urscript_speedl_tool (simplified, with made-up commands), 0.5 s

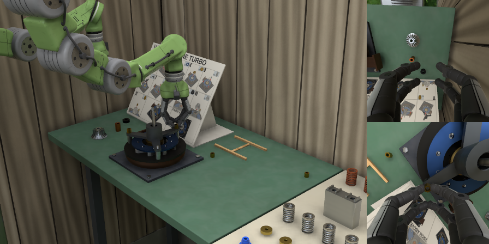R -47 674 1563, -1 100 0, -99 -1 -14, 7, tips 18 -12 146, 18 11 146, -18 4 144, -18 -6 144. L -326 588 1767, 0 100 0, -64 0 77, 29, tips 19 23 147, 18 -22 147, -18 -23 146, -18 23 147. Base. Camera 773, -1 40 92, 100 3 0

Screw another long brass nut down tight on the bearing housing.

right: speedl(in_tool([0.000, -0.012, -0.001, 0.00, 0.00, 0.67]), a=5)
right: rq_move(255)
right: set_thumb([0.000, 0.000, 0.000])
right: set_index([0.000, 0.002, 0.002])
right: set_middle([0.000, 0.003, 0.001])
right: set_ring([0.000, -0.002, 0.002])
left: speedl(in_tool([0.000, 0.000, 0.000, 0.00, 0.00, 0.00]), a=5)
left: rq_move(197)
left: set_thumb([0.000, 0.000, 0.000])
left: set_index([0.000, 0.000, 0.000])
left: set_middle([0.000, 0.000, 0.000])
left: set_ring([0.000, 0.000, 0.000])
set_base([0.000, 0.000, 0.000])
